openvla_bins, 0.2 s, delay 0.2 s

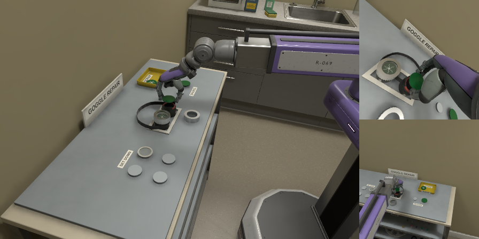R -41 -82 1006, -5 80 59, -96 -21 20, 44, tips 15 17 122, 24 77 123, 6 76 123, -8 29 69, -17 31 61. Base. Camera 1467, 5 -80 -60

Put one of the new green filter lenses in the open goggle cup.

128 130 131 122 126 130 81 128 128 128 128 128 128 128 128 128 128 128 128 128 128 128 128 128 128
